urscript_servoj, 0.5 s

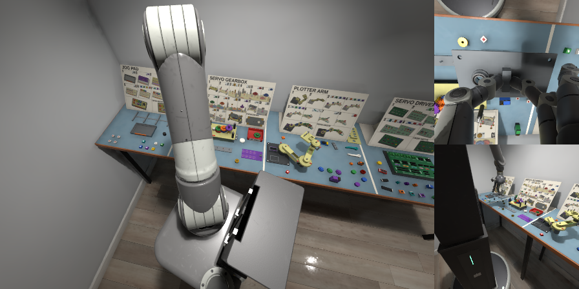R joints 54 28 1 119 -3 37 -83, 356 -368 145, 7 2 -100, 97 25 7, 9, tips 0 -18 174, 30 101 174, 0 14 177, -30 94 177. Torso joints 866. Base. Head -64 56. Camera -29 93 873, 25 -50 -83, -90 -44 0
servoj([0.9450, 0.4806, 0.0121, 2.0766, -0.0480, 0.6477, -1.4549])
rq_move(240)
set_thumb([0.000, -0.018, 0.174])
set_index([0.030, 0.101, 0.174])
set_middle([0.000, 0.014, 0.177])
set_ring([-0.030, 0.094, 0.177])
set_torso([0.866])
set_base([0.000, 0.000, 0.0000])
set_head([-1.1175, 0.9757])

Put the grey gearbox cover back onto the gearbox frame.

servoj([1.1263, 0.5163, -0.0104, 1.9394, -0.0930, 0.7830, -1.6798])
rq_move(255)
set_thumb([0.000, 0.011, 0.159])
set_index([0.030, 0.107, 0.170])
set_middle([0.000, -0.029, 0.149])
